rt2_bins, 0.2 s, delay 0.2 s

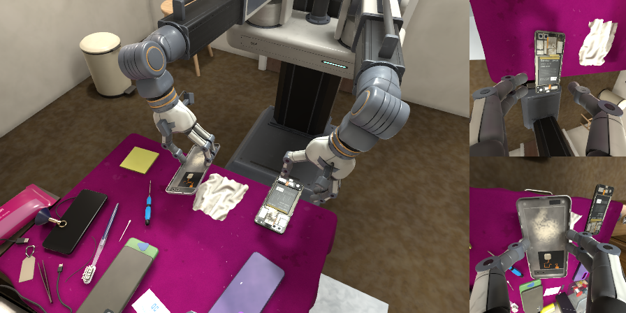R 704 -70 96, -2 36 -93, -12 93 36, 56, tips 0 -37 146, 12 36 147, -12 36 147. L 659 176 93, 0 -33 -94, -1 -94 33, 64, tips 0 41 145, 12 -39 147, -12 -40 147. Camera 1089 215 629, -60 -28 -75, -44 90 2

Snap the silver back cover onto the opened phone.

0 124 142 136 157 130 126 172 128 128 128 128 128 128 128 128 128 129 135 137 99 127 128 126 128 128 128 128 128 128 128 128 128
